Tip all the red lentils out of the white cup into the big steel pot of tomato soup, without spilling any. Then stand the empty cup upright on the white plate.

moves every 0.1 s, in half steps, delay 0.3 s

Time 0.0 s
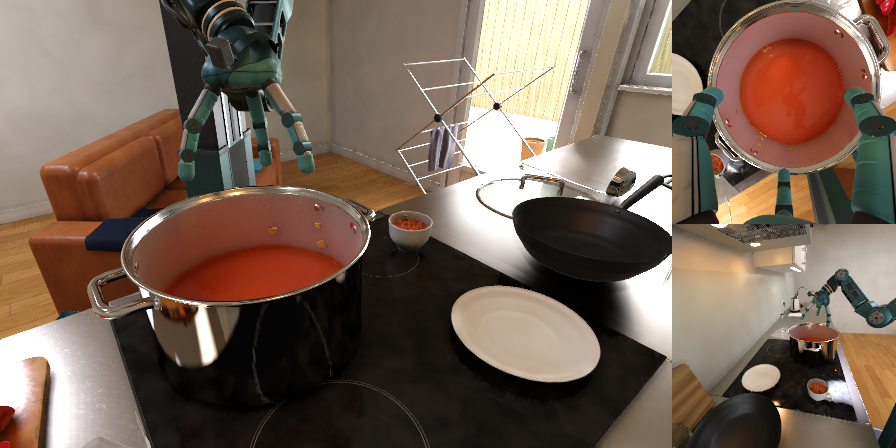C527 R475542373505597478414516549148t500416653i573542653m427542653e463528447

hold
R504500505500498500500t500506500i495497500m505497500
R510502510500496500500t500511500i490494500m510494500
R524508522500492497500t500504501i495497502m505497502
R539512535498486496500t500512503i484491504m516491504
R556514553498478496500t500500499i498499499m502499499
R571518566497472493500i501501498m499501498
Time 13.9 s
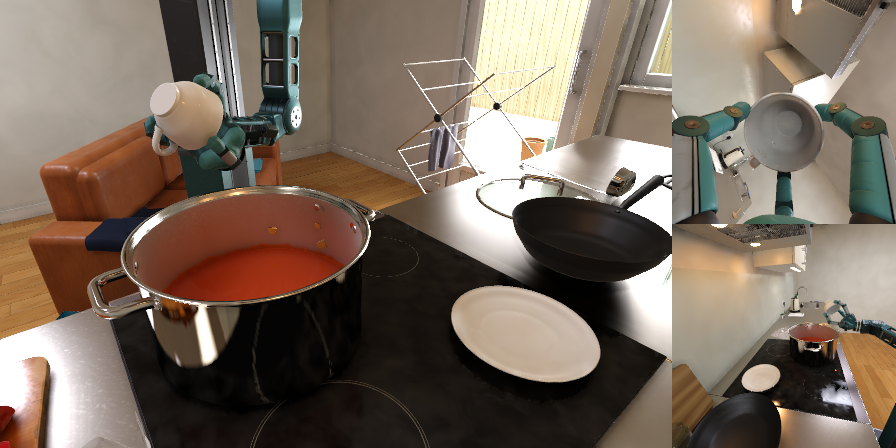C527 R453529385500446416433438540080t500448652i540523652m460523652e467553502

hold
hold
hold
hold
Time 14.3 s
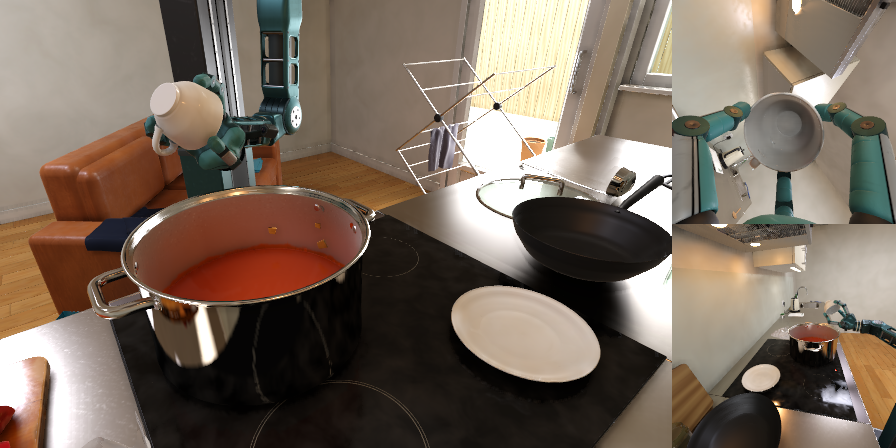C527 R453529385500446416433438540080t500448652i540523652m460523652e467553502

hold
hold
hold
hold
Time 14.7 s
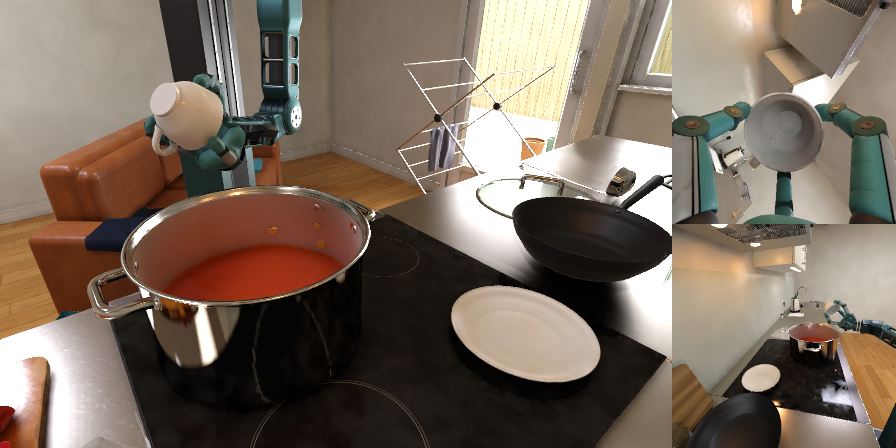C527 R453529385500446416433438540080t500448652i540523652m460523652e467553502

hold
R502500501501500498500
R502498501505500496500
R507498500511500495500
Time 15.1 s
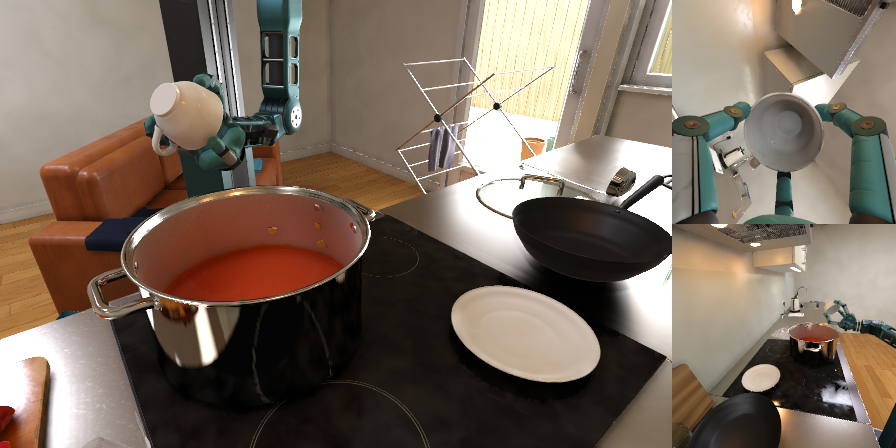C527 R453529385500446416433438540080t500448652i540523652m460523652e467553502

R511498498516500492500
R518498496524500488500
R524498495528500486500
R529498494529502484500
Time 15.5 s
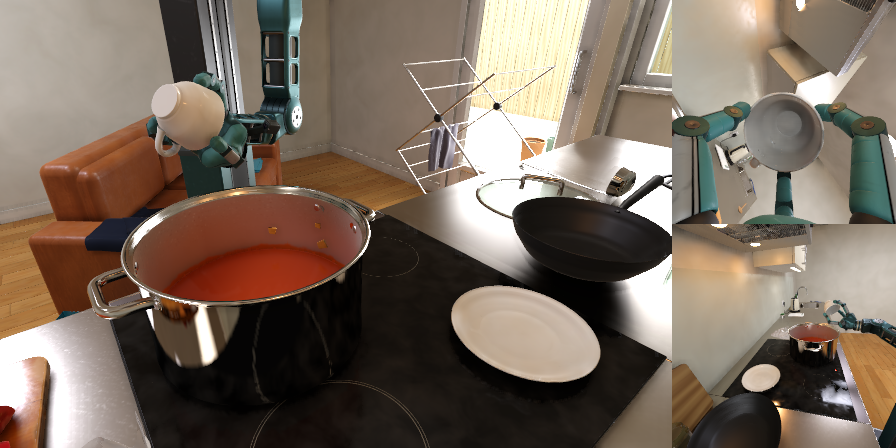C527 R454529385498453412430438535080t500448652i540523652m460523652e468554503

R531500491530502482500
R537502490533502482500
R541502488533504482500
R548504485534506480500
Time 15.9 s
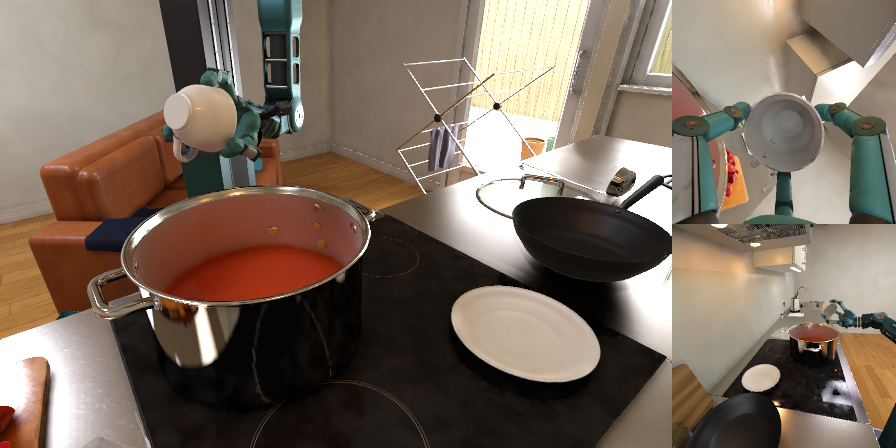C527 R460530383493473404423440522080t500448652i540523652m460523652e468554504

R555506483535506479500
R563508481536506477500
R572512478538506475500
R584516477540508472500
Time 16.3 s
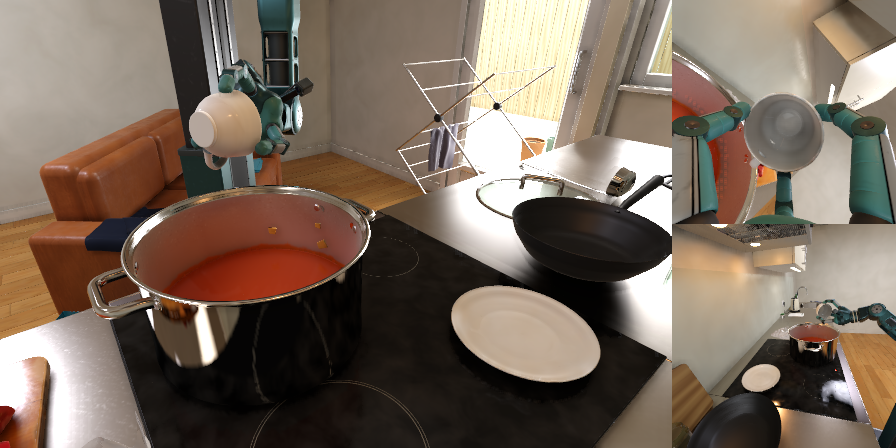C527 R470532380487500401416448511080t500448652i540523652m460523652e469553498

R595520475543510472500
R603524474544510470500
R609526473542510469500
R613528473541512468500
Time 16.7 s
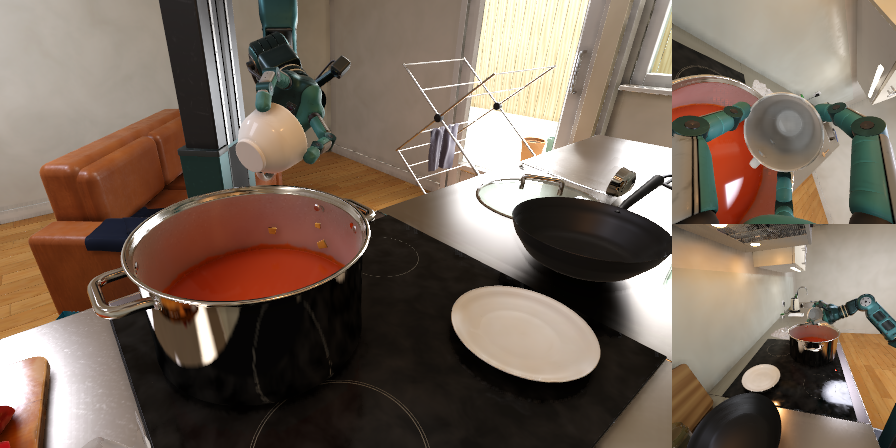C527 R490537374484536408406465503080t500448652i540523652m460523652e473550483

R615528475540514465500
R615530475540514465500
R615532475539514464500
R611534477536516464500
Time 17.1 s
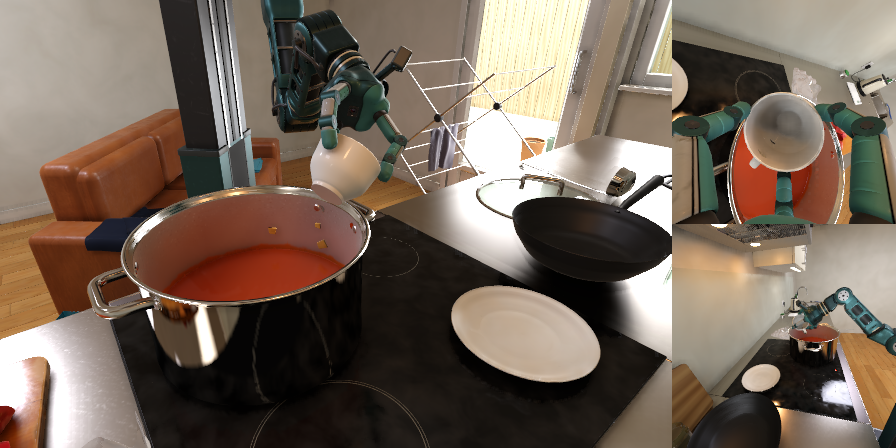C527 R514544369488565425401488506080t500448652i540523652m460523652e484542467

R605534478534516463500
R601534480534518460500
R595534482532520459500
R591534484527522460500
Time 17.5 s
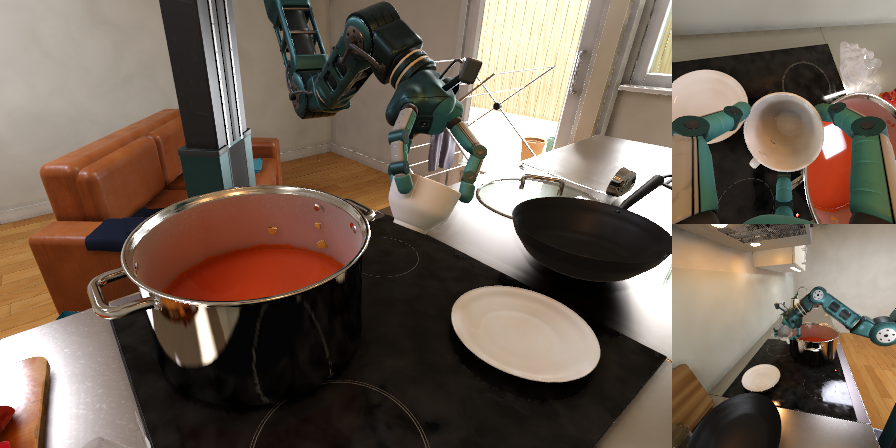C527 R536551364497583444402508516080t500448652i540523652m460523652e494531455

R588534485521524464500
R580534489514524473500
R566530491509524481500
R550522496503522490500
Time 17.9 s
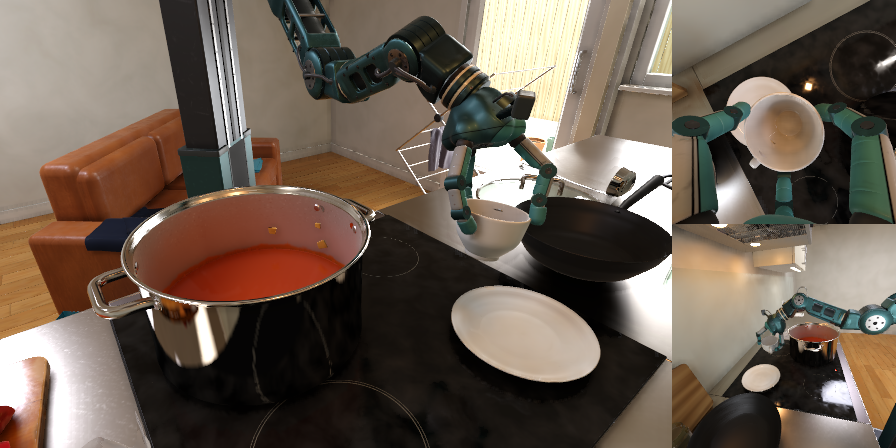C527 R557559361514591461411529536080t500448652i540523652m460523652e502520448

R532516496500518497500
R517510497498512499500
R508504499498508499500
hold
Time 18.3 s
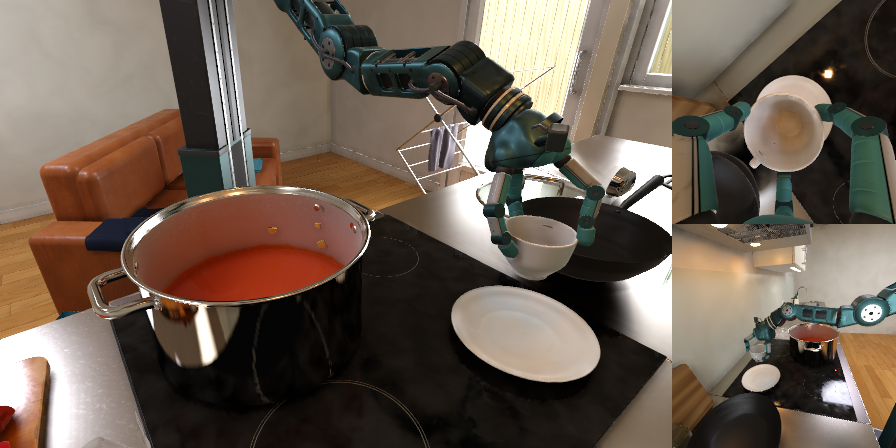C527 R569565360515592463421534551080t500448652i540523652m460523652e509512446

R500498500
hold
hold
R499500502
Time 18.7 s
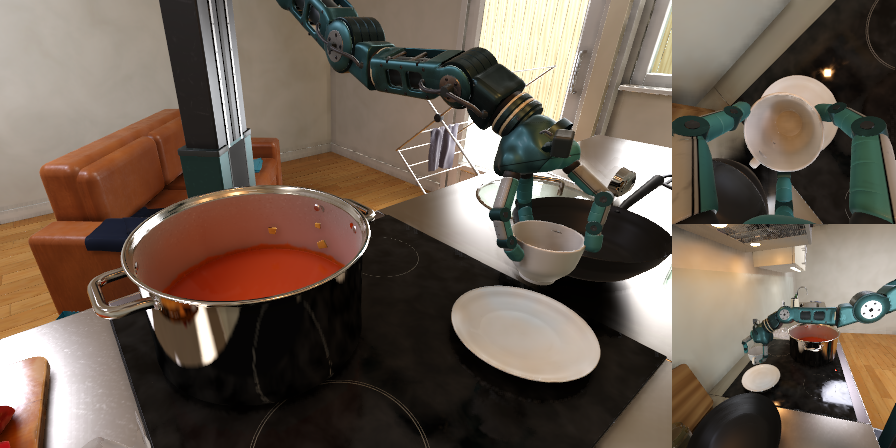C527 R569565360514591462422534553080t500448652i540523652m460523652e511510446

R499508502e500508500
R500522500e500520500
R500536500e501534498
R500546500e501538498
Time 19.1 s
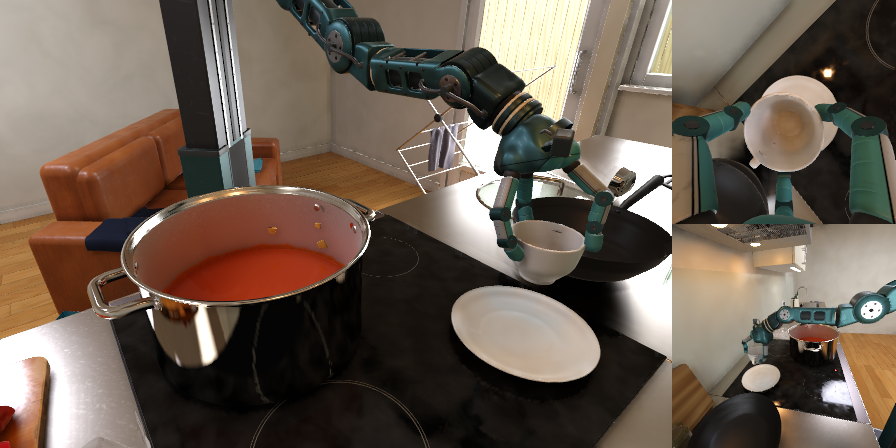C527 R569566360515591462422535553080t500448652i540523652m460523652e511511446

R500546500e501536498
R500540500e501536498
R500536500e501538498
R500536500e500540500
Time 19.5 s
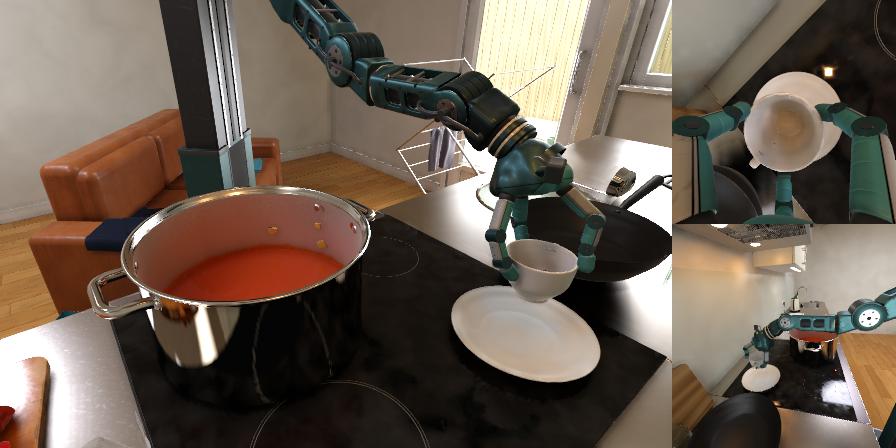C527 R570576360514591462422534553080t500448652i540523652m460523652e511519446

R500538500e500542500
R500540500e500542500
R500540500e500542500
R500536500e500544500
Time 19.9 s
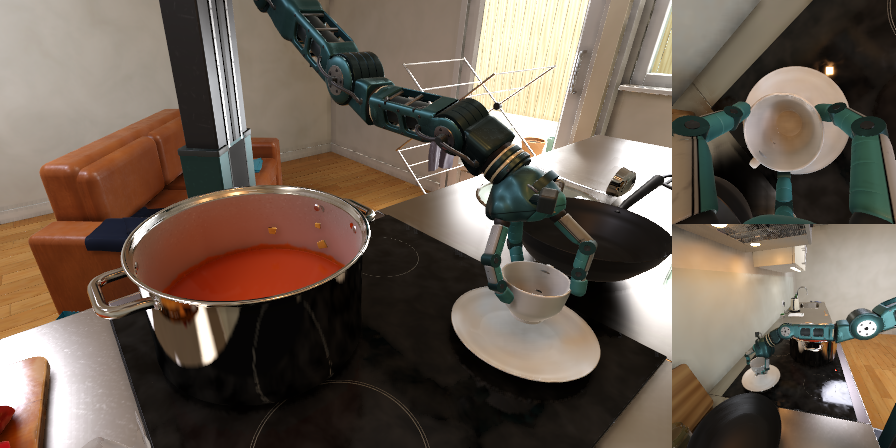C527 R570585360515591462422535553080t500448652i540523652m460523652e511527446

R499526502e499546502
R499512502e499530502
hold
hold
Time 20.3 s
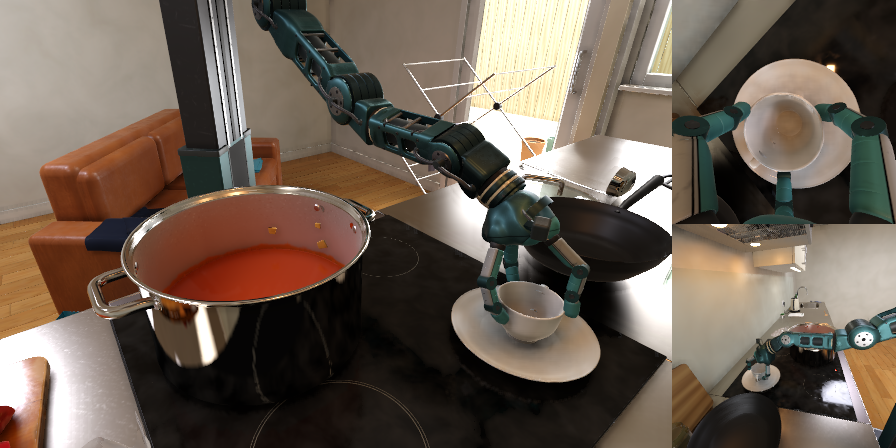C527 R570592360515591461422535553080t500448652i540523652m460523652e511537446

hold
hold
R500504500
R500508500t500518497i475486493m525486493
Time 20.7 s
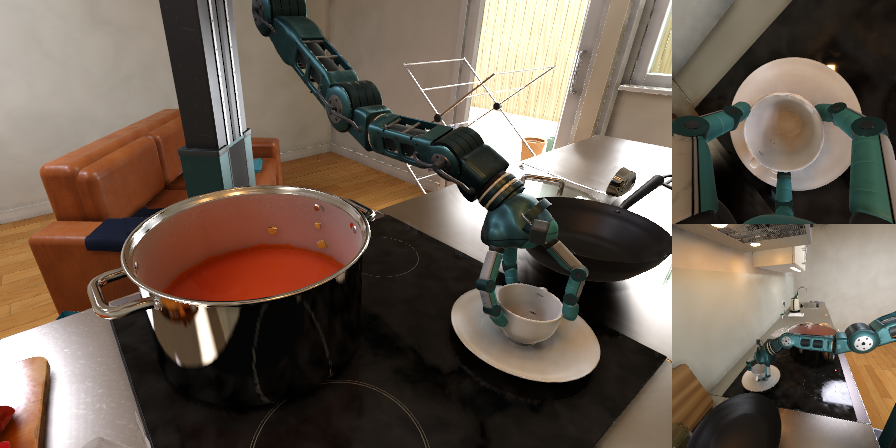C527 R569592360515591462422535553080t500448652i540523652m460523652e511538446

Rt500506500i491495499m509495499
R499510502t500499500i500500501m499500500
R499508502t500499500i501501500
Rt500499500i501501500m499501500
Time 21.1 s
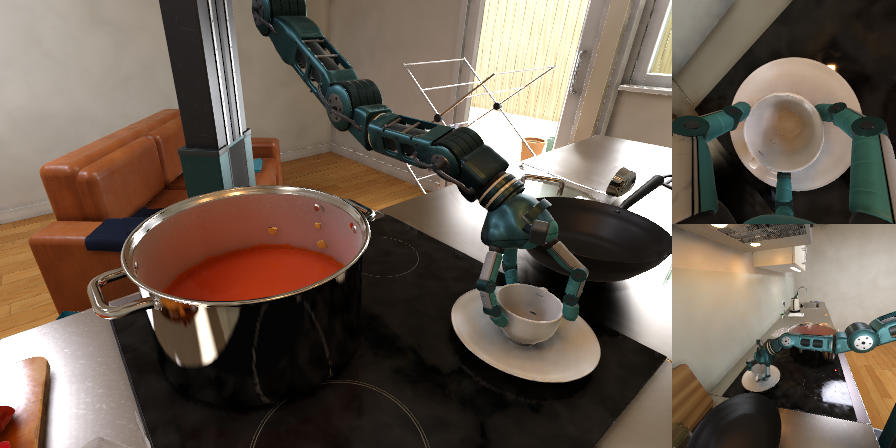C527 R569592360515591461423535553081t500447652i541524652m460523652e511537446

R499502502t500499500i501501500m498501500
R499498502t500495500i506503500m494504500
R499494502t500489500i511506500m488507500
R498492503t500485500i514508500m485509500
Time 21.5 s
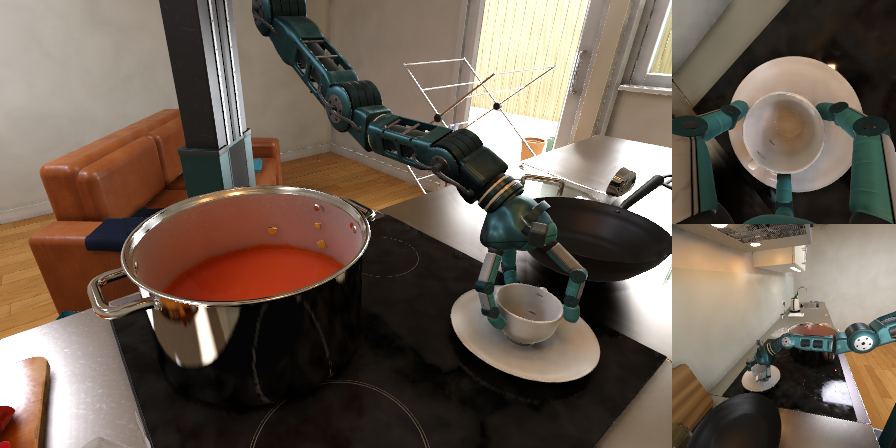C527 R569592360514591462422534553085t500445652i543525652m458524652e511538446

R498488503t500491500i511507500
R496484505t500497500
R495476506t500501500
R493466510
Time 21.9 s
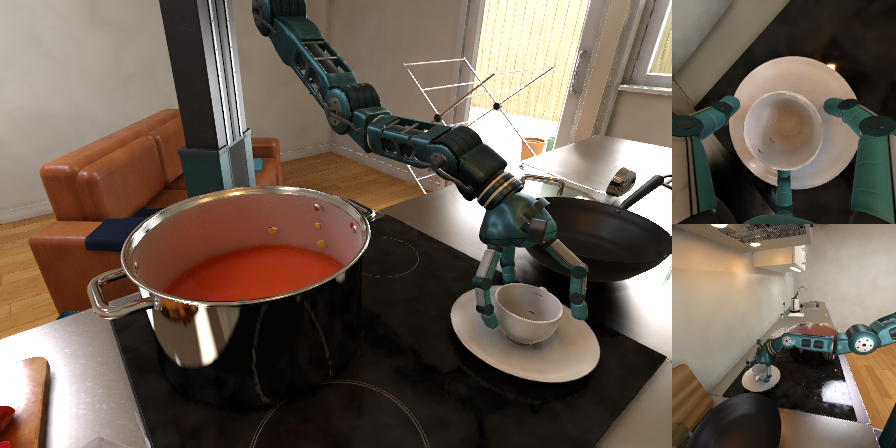C527 R569590361515591462422535553117t500431652i557533653m443533652e510539447

R489450515498500499500
R486436519495500496500
R483428527488500496500
R484426533482500494500
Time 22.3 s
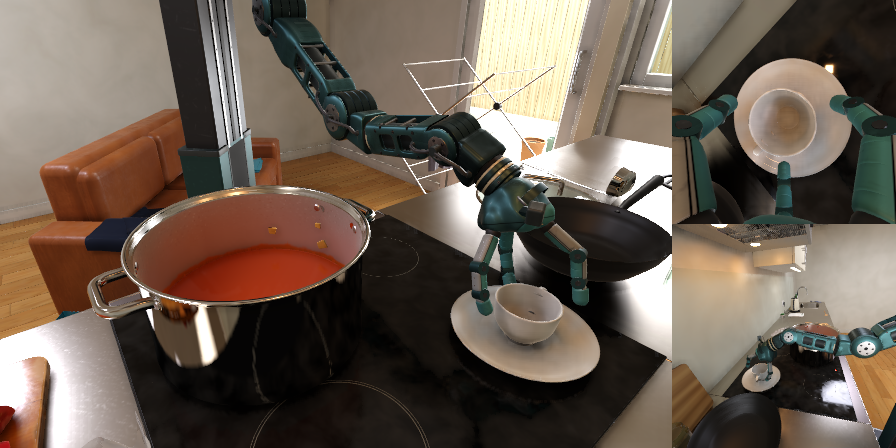C527 R567582363515591461423536552118t500432652i558534653m442534652e509544449

R487434535483500493500
R491442533486500495500
R493452527492500497500
R496464522496500499500
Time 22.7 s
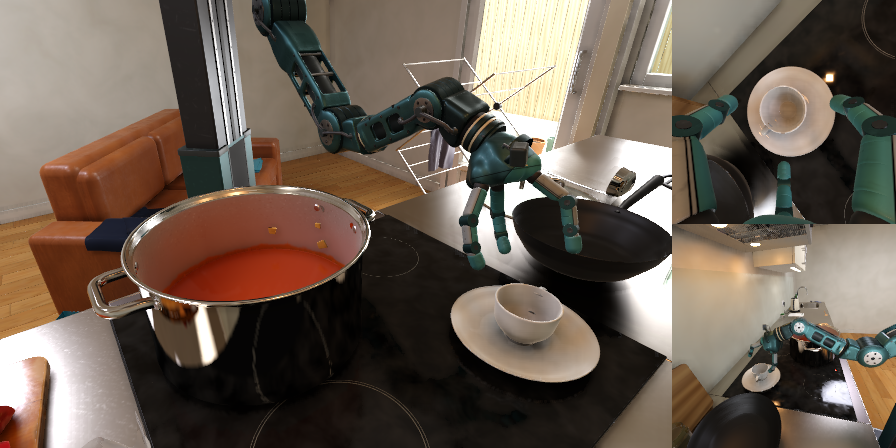C527 R564568369519585452424544548118t500432652i558534653m442534652e505553455

R498476513
R499488509
R499494504
hold
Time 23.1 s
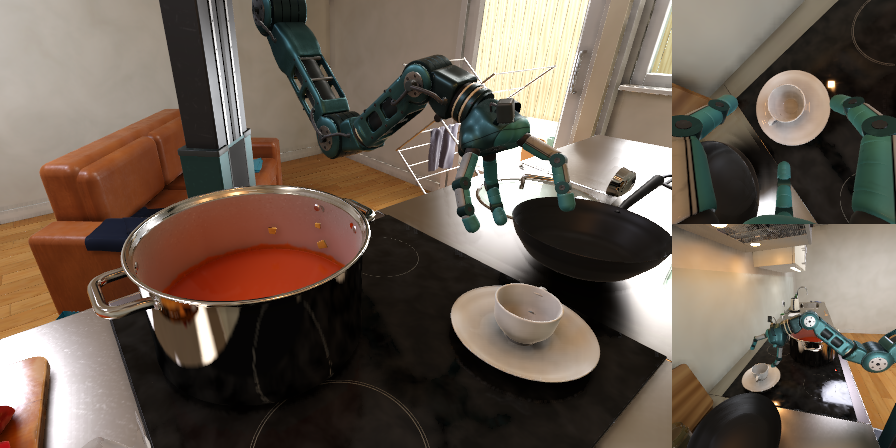C527 R563560374520583448425547546118t500432652i558534653m442534652e505555458

hold
hold
hold
hold
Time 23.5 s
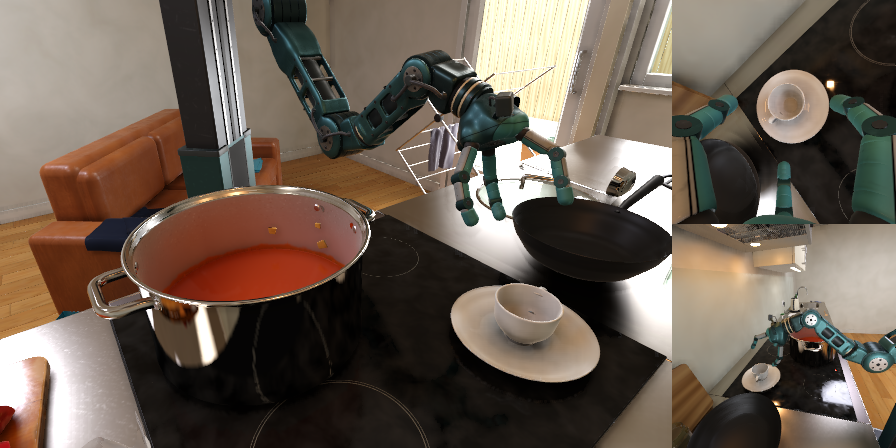C527 R563559374520583448425547546118t500432652i558534653m442534652e506555458

hold
hold
hold
hold
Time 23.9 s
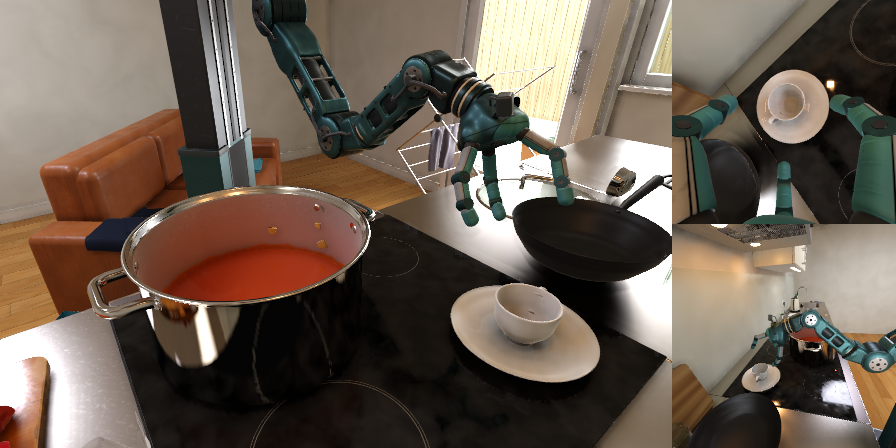C527 R563559374520583448425547546118t500432652i558534653m442534652e506555458

hold
hold
hold
hold
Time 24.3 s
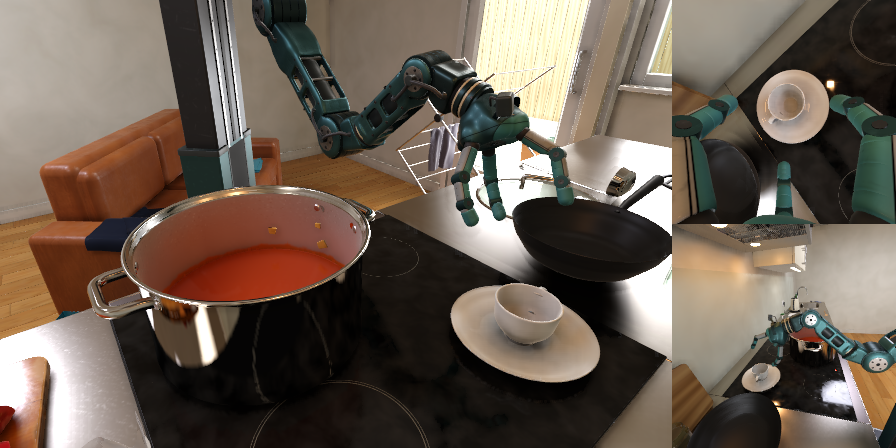C527 R563559374520583448425547546118t500432652i558534653m442534652e506555458

hold
hold
hold
hold
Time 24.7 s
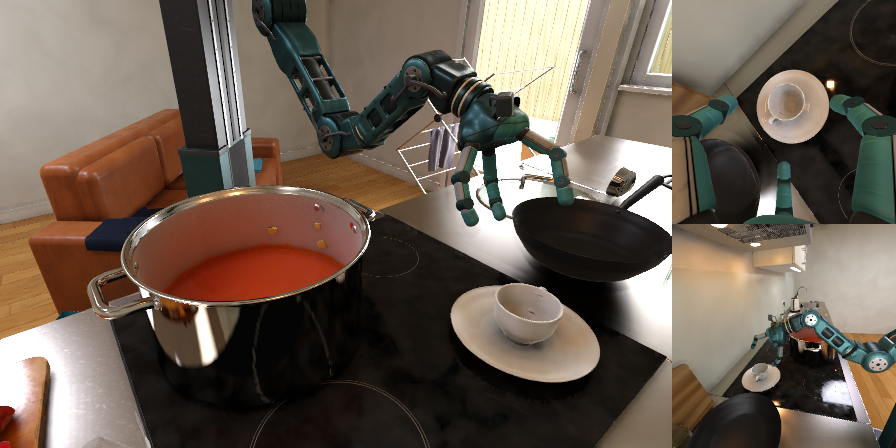C527 R563559374520583448425547546118t500432652i558534653m442534652e506555458

done
